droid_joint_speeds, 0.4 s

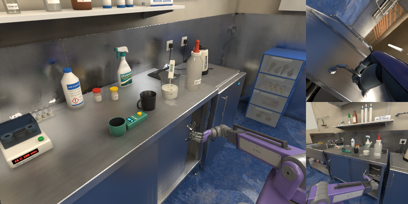R joints 34 66 81 89 -93 156, 619 -108 630, 92 38 0, -38 92 -1, 0, tips 16 45 120, 21 58 122, 3 54 124, -13 58 120, -27 58 107. Torso joints 371. Camera 165 742 1440, 59 -63 -50, -73 -68 -1

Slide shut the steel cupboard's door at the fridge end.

[0.32, 0.05, 0.068, -0.02, -0.03, 0.05, 1.00, 0.000, 0.000, 0.000, 0.000, 0.000, 0.000, 0.000, 0.000, 0.000, 0.000, 0.000, 0.000, 0.000, 0.000, 0.000, 0.000]
